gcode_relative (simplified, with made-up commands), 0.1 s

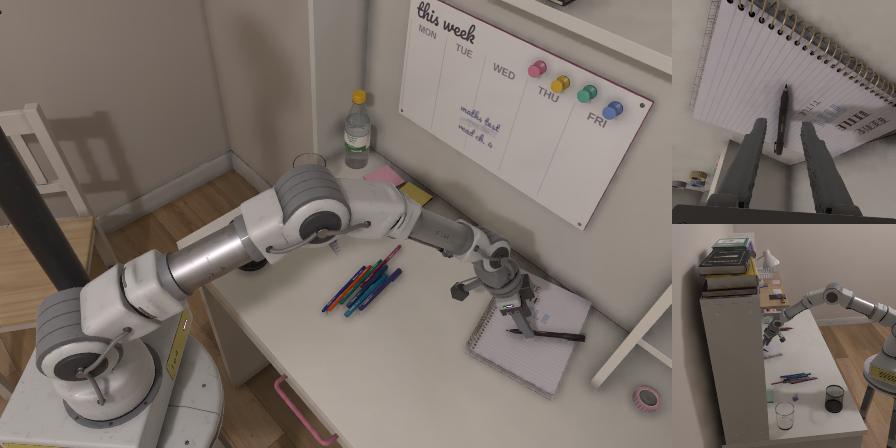R 726 221 51, 51 -2 -86, 5 100 1, 36. Camera 390 -339 945, -4 66 -75, 100 7 0

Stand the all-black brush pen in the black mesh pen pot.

G91 G1 X0.7 Y0.2 Z-6.5 A0.0 B0.0 C0.1 S35.8
